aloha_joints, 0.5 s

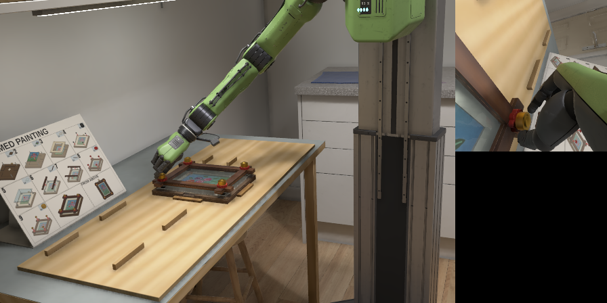R joints -19 48 72 -18 14, 356 -604 81, 4 -60 -80, 100 7 0, 16, tips 14 25 125, 15 69 126, 6 43 72, -10 40 65. Torso joints 887. Base. Camera 1536 530 648, -77 -56 -30, -57 82 -7
[-0.330, 0.833, 1.258, -0.322, 0.243, 0.17, 0.014, 0.025, 0.125, 0.015, 0.069, 0.126, 0.006, 0.043, 0.072, -0.010, 0.040, 0.065, 0.887, 0.000, 0.000, 0.000]

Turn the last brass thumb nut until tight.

[-0.372, 0.829, 1.058, 0.246, -0.169, 0.17, 0.015, 0.025, 0.125, 0.015, 0.069, 0.126, 0.007, 0.043, 0.074, -0.010, 0.040, 0.066, 0.887, 0.000, 0.000, 0.000]
